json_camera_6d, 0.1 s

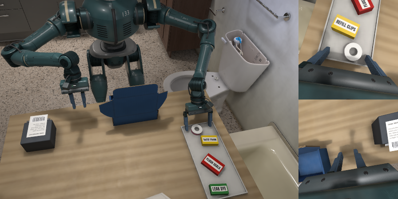R -310 25 996, 4 87 48, -98 14 -17, 34. L 239 129 1096, 8 94 32, -97 15 -18, 110. Base. Camera 924, 4 -65 -75
{"right": {"position": [-0.310, 0.025, 0.996], "rotation": [0.213, 0.466, -0.859, -0.976, 0.140, -0.166], "gripper": 0.034}, "left": {"position": [0.239, 0.129, 1.096], "rotation": [0.214, 0.294, -0.932, -0.973, 0.146, -0.177], "gripper": 0.110}, "base": [0.000, 0.000, 0.000]}

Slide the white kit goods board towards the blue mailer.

{"right": {"position": [-0.310, 0.025, 0.996], "rotation": [0.213, 0.466, -0.858, -0.976, 0.139, -0.167], "gripper": 0.034}, "left": {"position": [0.229, 0.105, 1.132], "rotation": [0.215, 0.352, -0.911, -0.974, 0.149, -0.172], "gripper": 0.110}, "base": [0.000, 0.000, 0.000]}
